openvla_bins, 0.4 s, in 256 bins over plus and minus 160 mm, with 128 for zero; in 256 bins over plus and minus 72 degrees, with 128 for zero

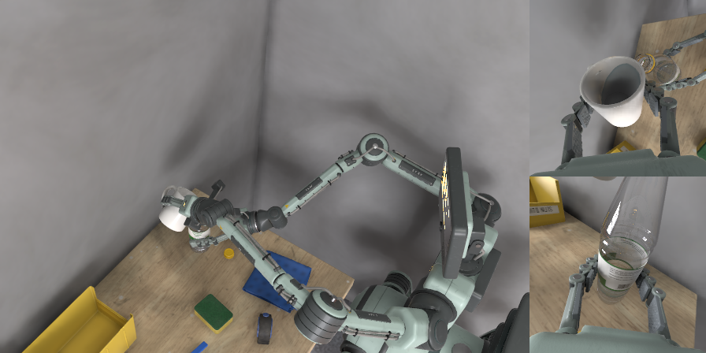R -200 165 1618, -96 19 20, -2 -75 66, 60. L -231 86 1479, -50 1 87, 77 45 44, 77. Camera 1402, 7 -66 -75

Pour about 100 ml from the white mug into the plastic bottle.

128 128 128 128 128 128 125 129 124 126 119 122 136 149
